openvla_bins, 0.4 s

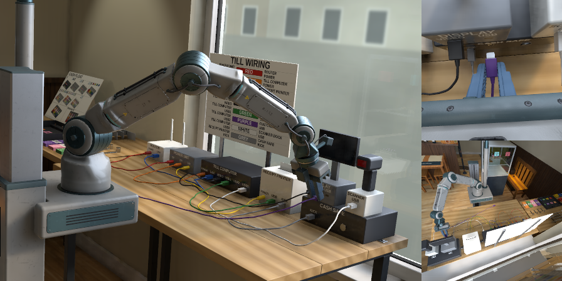R 318 163 1743, 28 85 45, 62 19 -76, 16. Base. Camera 1410, 7 -98 -19

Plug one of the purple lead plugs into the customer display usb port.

135 127 134 130 128 128 0 128 128 128
